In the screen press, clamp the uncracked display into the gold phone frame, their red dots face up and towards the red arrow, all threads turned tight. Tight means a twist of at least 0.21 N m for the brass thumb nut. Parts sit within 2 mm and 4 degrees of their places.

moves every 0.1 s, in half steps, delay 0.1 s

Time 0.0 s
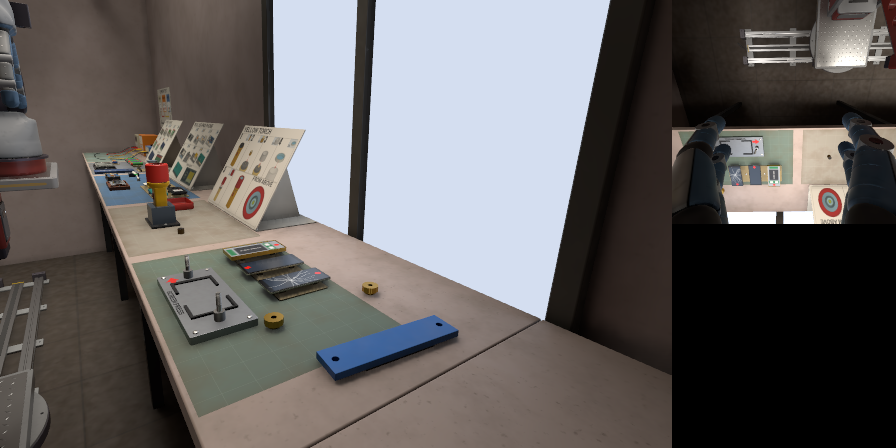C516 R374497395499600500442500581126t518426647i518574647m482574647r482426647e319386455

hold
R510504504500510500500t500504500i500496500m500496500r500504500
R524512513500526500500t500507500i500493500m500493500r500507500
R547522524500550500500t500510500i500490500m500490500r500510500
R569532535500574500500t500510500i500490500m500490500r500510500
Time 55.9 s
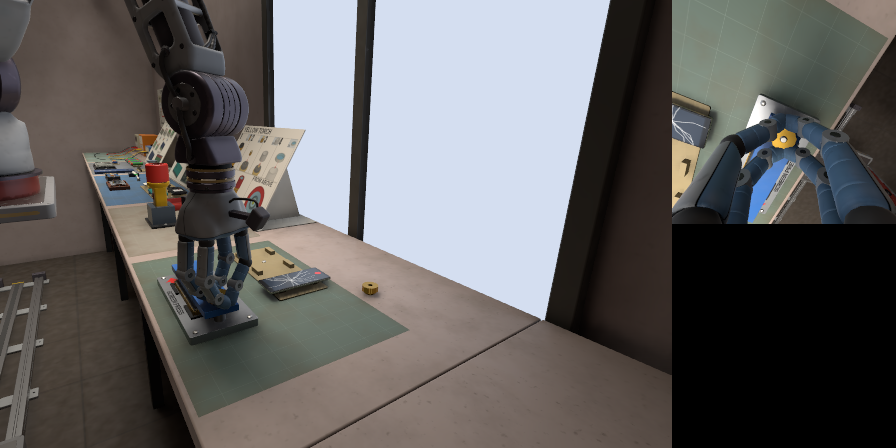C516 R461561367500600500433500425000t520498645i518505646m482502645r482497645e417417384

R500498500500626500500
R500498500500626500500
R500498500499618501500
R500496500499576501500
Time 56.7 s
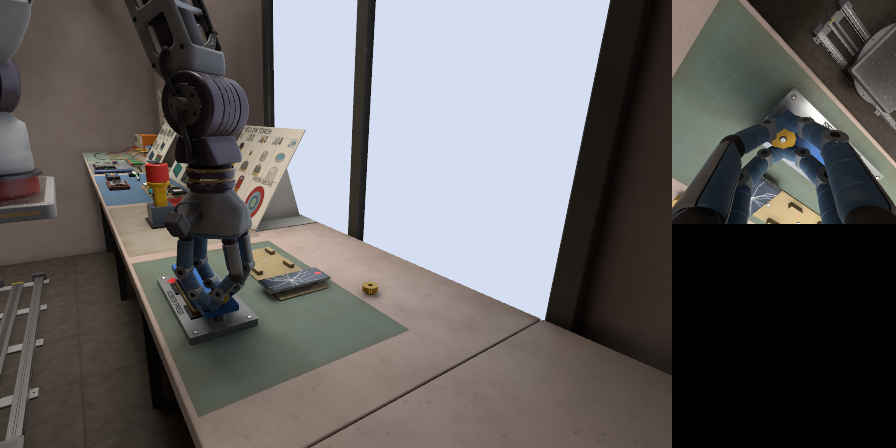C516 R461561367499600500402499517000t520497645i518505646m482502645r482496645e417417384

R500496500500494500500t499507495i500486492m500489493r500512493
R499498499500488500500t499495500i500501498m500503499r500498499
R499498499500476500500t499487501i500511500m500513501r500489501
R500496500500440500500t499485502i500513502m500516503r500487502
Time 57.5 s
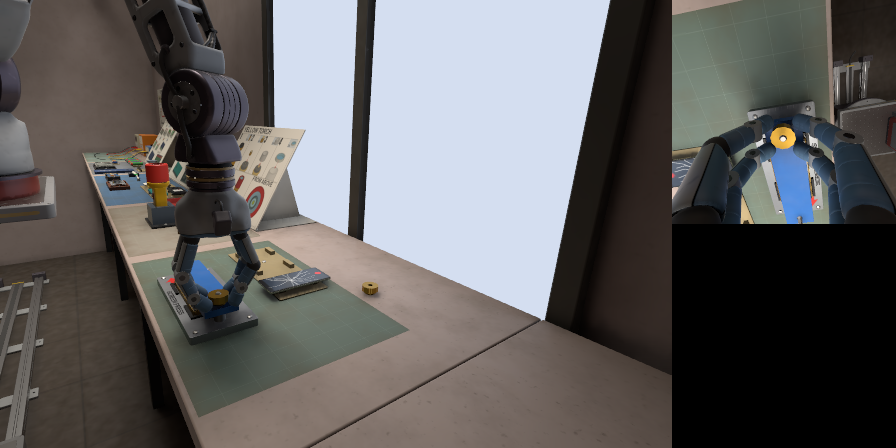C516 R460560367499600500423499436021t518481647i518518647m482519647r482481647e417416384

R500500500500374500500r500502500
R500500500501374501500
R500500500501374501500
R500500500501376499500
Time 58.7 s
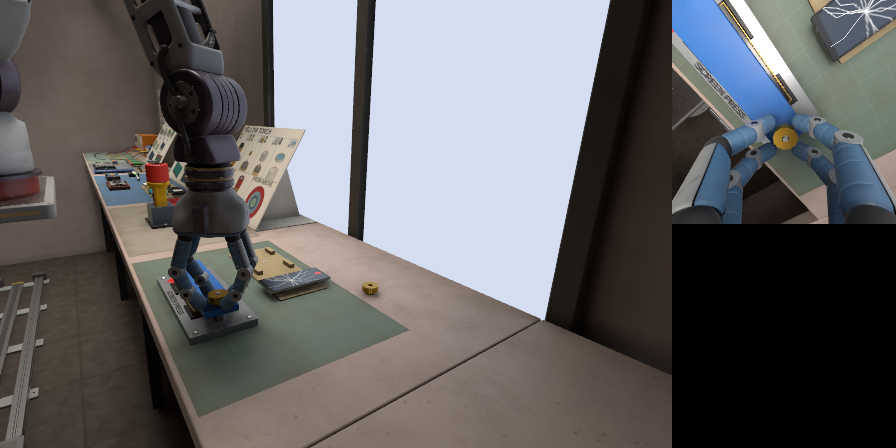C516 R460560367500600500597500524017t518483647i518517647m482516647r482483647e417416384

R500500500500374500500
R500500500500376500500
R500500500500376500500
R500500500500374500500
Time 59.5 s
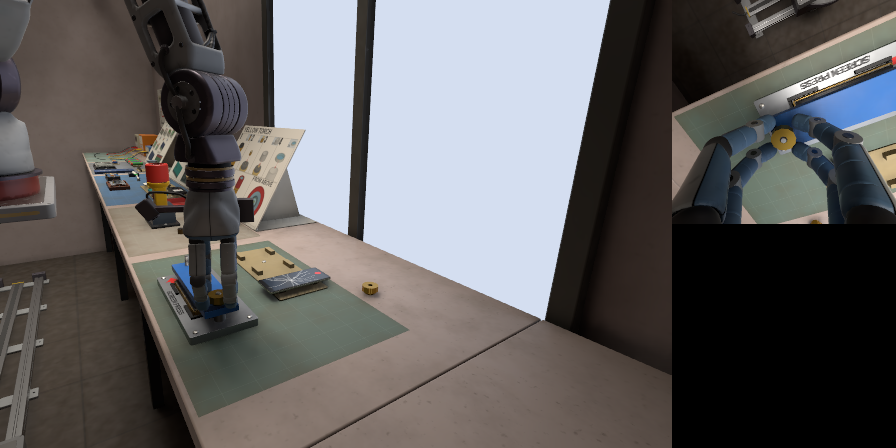C516 R460560367500600500455500590017t518483647i518517647m482516647r482483647e417416384

R500500500500382500500
R500500500500424500500
R500500500500470500500
hold
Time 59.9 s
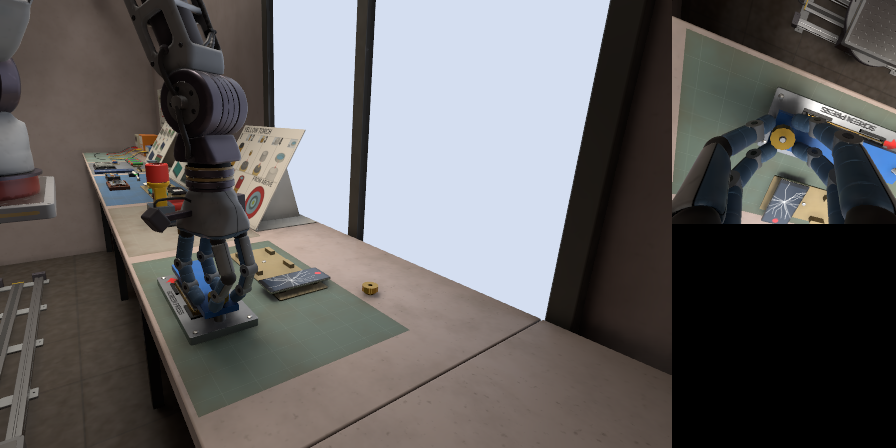C516 R460560367500600500415500552017t518483647i518517647m482516647r482483647e417416384

hold
Rt500502500i500498500m500498500r500502500
R500500500500502500500t500505500i500495500m500495500r500505500
Rt500505500m500495500r500505500
R500500500500502500500t500505500i500495500m500494500r500505500
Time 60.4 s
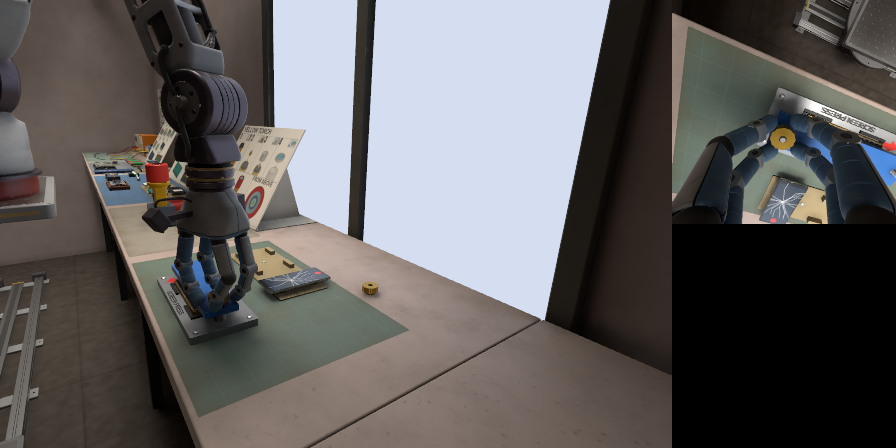C516 R460560367500600500415500552011t518487647i518514647m482514647r482486647e417416384

R500500500500504500500t500505500i500495500m500494500r500506500
R500500500500506500500t500505500i500495500m500494500r500506500
R500500500500508500500t500500499i500495500m500499500r500506500
R500500500500520500500t500499499i500495500r500506499
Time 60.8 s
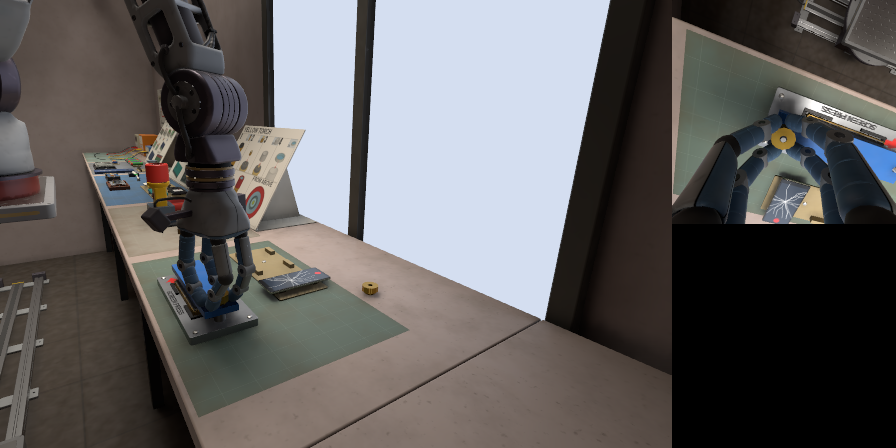C516 R461560367500600500417500556002t518491647i518508647m482509648r482490648e417416384

R500500500500558500500t500507497i500492496m500489495r500510495
R500500500500598500500t500514494i500484491m500480490r500518490
R499500499500620500500t500518492i500479488m500475487r500523487
R499500499500626500500i500480489m500478488
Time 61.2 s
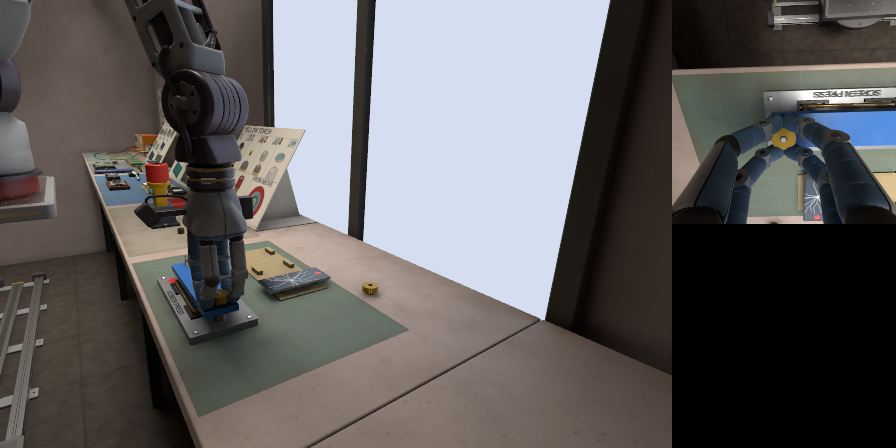C516 R461560367500600500452500588000t519494646i518505646m482506646r482494646e417416384

R497498500500626500500
R497498500500626500500
R497498500500626500500
R497498500500626500500
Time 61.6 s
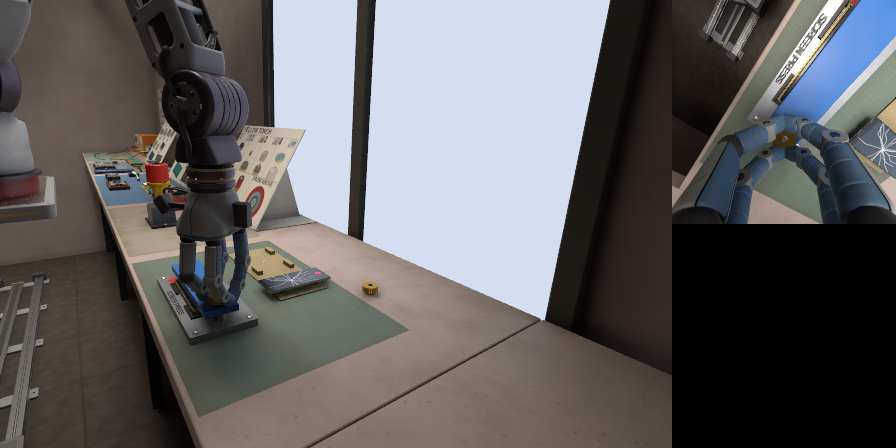C516 R461560367500600500549500587000t519497644i518503645m482503645r482497645e417417384

R497498500500626500500
R497498500501626501500
R497498500501626501500m500480489
R497498500500626500500
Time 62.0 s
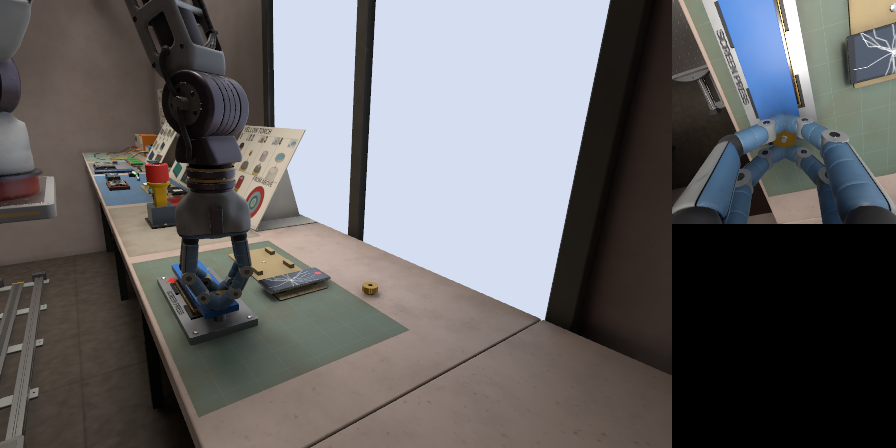C516 R461560367499600500599501515000t519497644i518503645m482503645r482497645e417417384

R497498500500626500500
R497498500500626500500
R497498500500626500500
R499498501499626501500
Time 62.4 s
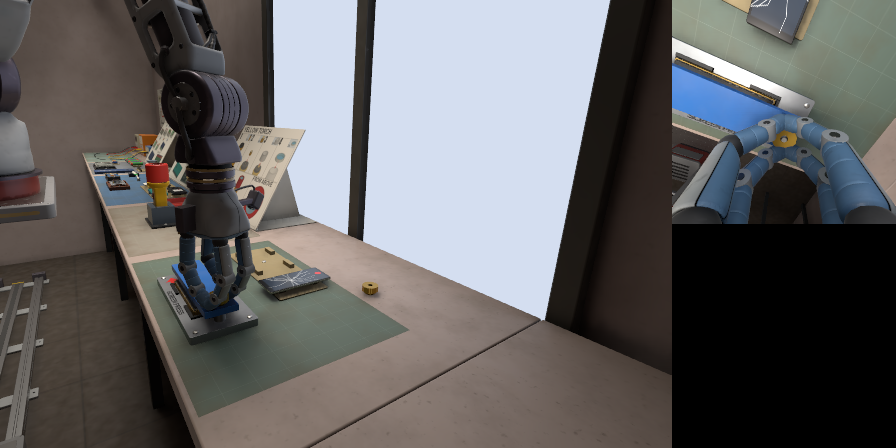C516 R461560367500600500574500432000t519498644i518503645m482504645r482498645e417417384

R497498500499626501500
R497498500500626500500
R497498500500624500500
R497498500500624500500
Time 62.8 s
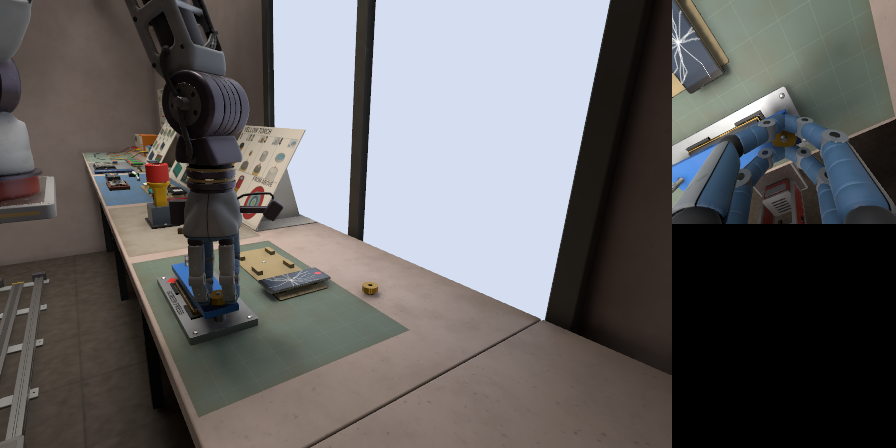C516 R461560367499600500493500400000t520497644i518503645m482503645r482497645e417417384

R499498501500626500500
R499498501500626500500t499512494
R497498500499626501500
R497498500499626501500
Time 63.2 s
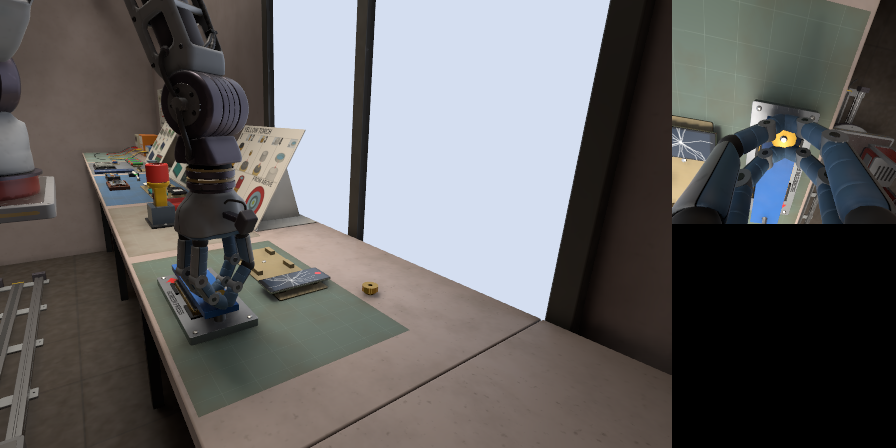C516 R461560367499600500418499443000t520497645i518503645m482503645r482497645e417417384

R499498501500626500500i500482489r500519489
R500498500500618500500
R500498500500576500500
R500498500500530500500i500482490
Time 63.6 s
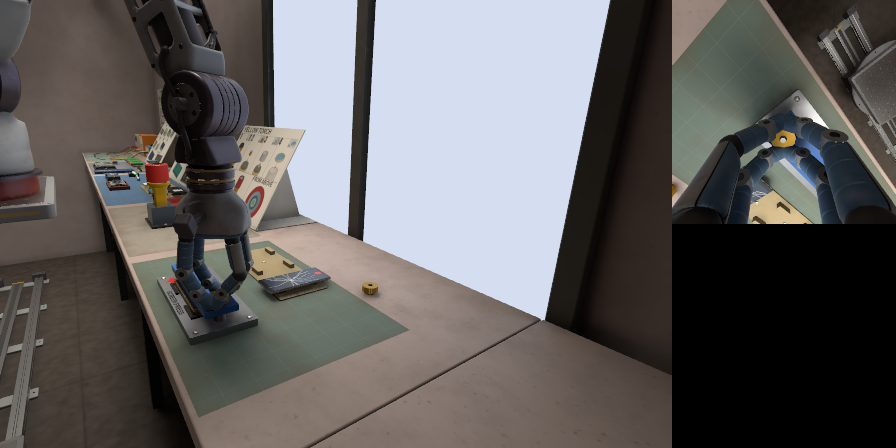C516 R461561367499600500401499516000t520497645i518503644m482502645r482497645e417417384

Rt499511494i500485492m500484491r500516491
Rt499508496i500489494m500487493r500513493
hold
Ri500488494
R497496500
hold
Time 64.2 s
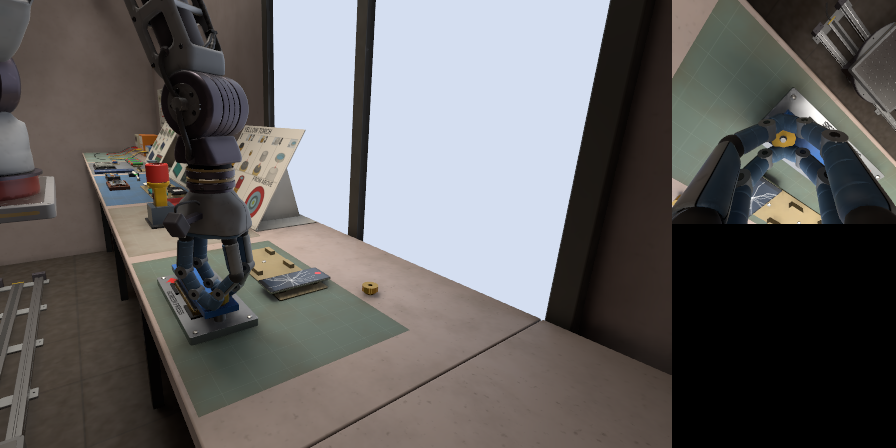C516 R460560367500600500402500518000t520497645i518503645m482502645r482496645e417417384

Rt499509495i500487493m500486492r500515492
Rt499511494i500485492m500484491r500517491
Rt499513493i500483490m500482489r500519489
Ri500482490m500481489r500520489
Rt499511494i500484491m500484491r500518490
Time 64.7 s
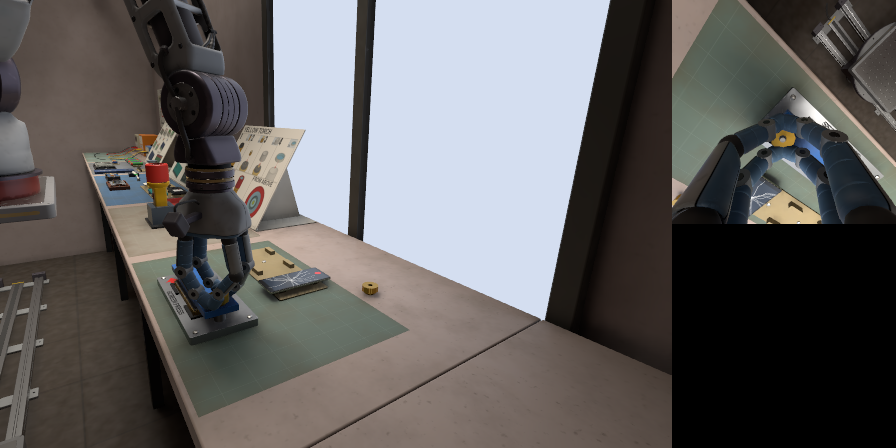C516 R460560367500600500402500518000t520497645i518503645m482502645r482496645e417417384

R500496500500498500500t499501498i500496497m500496497r500506496
R500496500500492500500t499491501i500509501m500510501r500493500
R500496500500486500500t499487502i500514502m500515502r500488501
R500496500500462500500t498486502i500515502m500516502r500486501
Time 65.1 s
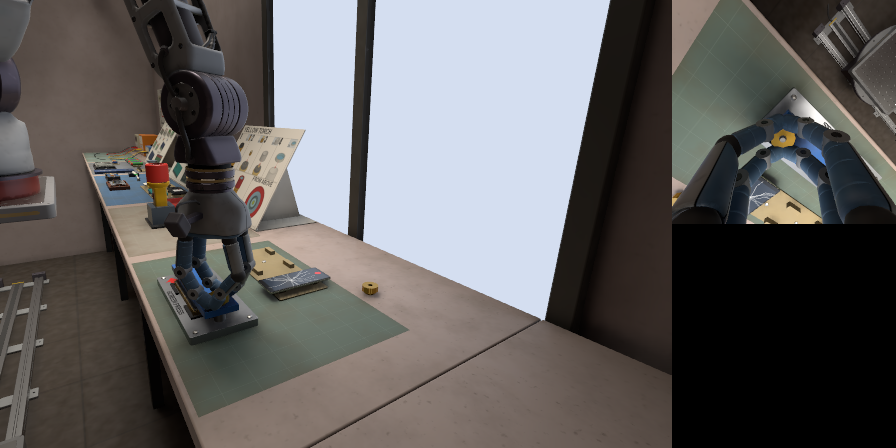C516 R460560367500600500401499513002t519490646i518508645m482508645r482491645e417416384

R500498500500422500500t499489501i500513501m500513501r500488501
R500500500500392500500t499497500i500504500m500504500r500495500
R500500500500382500500t500501500i500499500m500500501r500500501
R500500500500380500500m500498500r500502500
